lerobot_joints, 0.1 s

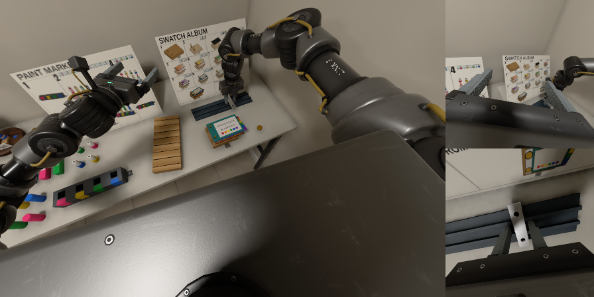R joints 86 14 -118 55 -63 13 -51, 640 -231 824, 0 0 -100, 10 -99 0, 36. L joints 51 42 -59 131 -7 -52 67, 580 105 1122, 85 -51 -13, -52 -86 0, 110. Torso joints 755. Base. Head -18 65. Camera 108 -19 1429, 41 -13 -90, -30 -95 0
{"right_j1.pos": 86.3, "right_j2.pos": 14.5, "right_j3.pos": -117.9, "right_j4.pos": 55.4, "right_j5.pos": -63.5, "right_j6.pos": 12.7, "right_j7.pos": -51.1, "right_grip.pos": 33, "left_j1.pos": 50.6, "left_j2.pos": 42.4, "left_j3.pos": -58.7, "left_j4.pos": 130.7, "left_j5.pos": -7.2, "left_j6.pos": -51.9, "left_j7.pos": 67.5, "left_grip.pos": 100, "t1.pos": 755.1, "forward.pos": 0.0, "left.pos": 0.0, "turn_left.pos": 0.0, "pan.pos": -17.7, "tilt.pos": 64.7}

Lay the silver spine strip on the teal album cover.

{"right_j1.pos": 86.3, "right_j2.pos": 14.4, "right_j3.pos": -118.0, "right_j4.pos": 55.3, "right_j5.pos": -63.5, "right_j6.pos": 12.8, "right_j7.pos": -51.1, "right_grip.pos": 27, "left_j1.pos": 50.6, "left_j2.pos": 42.4, "left_j3.pos": -58.7, "left_j4.pos": 130.7, "left_j5.pos": -7.2, "left_j6.pos": -51.9, "left_j7.pos": 67.5, "left_grip.pos": 100, "t1.pos": 755.1, "forward.pos": 0.0, "left.pos": 0.0, "turn_left.pos": 0.0, "pan.pos": -17.7, "tilt.pos": 64.7}
